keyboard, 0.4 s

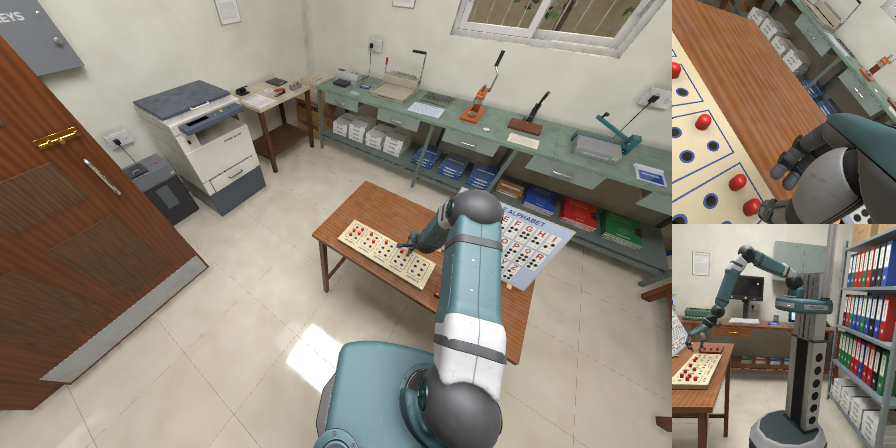R 343 875 569, 0 100 1, 28 -1 96, 22, tips 15 29 124, 22 65 125, 4 65 125. Base. Camera 961, 0 78 63, 100 0 0

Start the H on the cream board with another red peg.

> d67 r2 s52 e8
